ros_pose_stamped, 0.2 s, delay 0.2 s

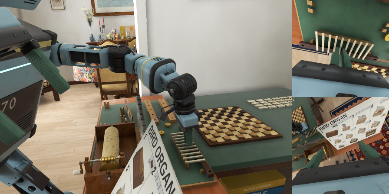R 402 -294 365, 49 11 -87, 3 -99 -11, 110. L 652 64 63, 13 3 -99, -21 98 0, 10. Base. Camera 561 -511 453, -8 93 -36, 100 7 -5
right_pose: {position: {x: 0.4018, y: -0.2941, z: 0.3648}, orientation: {x: -0.966, y: 0.001, z: -0.254, w: 0.055}}
right_gripper: {position: 0.1100}
left_pose: {position: {x: 0.6518, y: 0.0636, z: 0.0629}, orientation: {x: -0.105, y: 0.992, z: 0.006, w: 0.065}}
left_gripper: {position: 0.0096}
base: {forward: 0.0000, left: 0.0000, turn_left: 0.000}

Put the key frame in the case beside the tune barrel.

right_pose: {position: {x: 0.4015, y: -0.2942, z: 0.3648}, orientation: {x: -0.966, y: 0.001, z: -0.254, w: 0.055}}
left_pose: {position: {x: 0.6513, y: 0.0620, z: 0.0609}, orientation: {x: -0.105, y: 0.992, z: 0.006, w: 0.067}}
left_gripper: {position: 0.0098}
base: {forward: -0.0001, left: 0.0000, turn_left: 0.000}
